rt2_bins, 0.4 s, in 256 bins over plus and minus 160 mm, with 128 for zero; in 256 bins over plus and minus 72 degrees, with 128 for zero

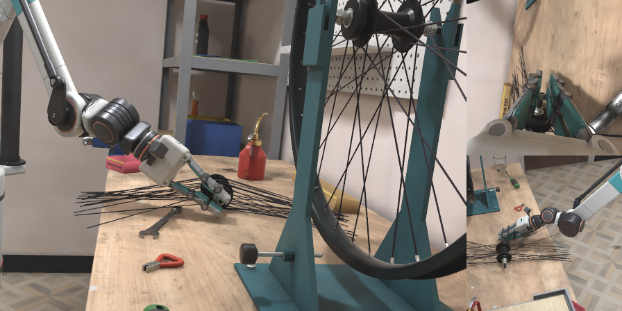R 787 113 38, 76 37 -53, -41 -34 -84, 16. Camera 1303 -673 275, -52 84 -15, 84 54 10

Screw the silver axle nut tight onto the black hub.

0 132 131 130 78 181 115 255
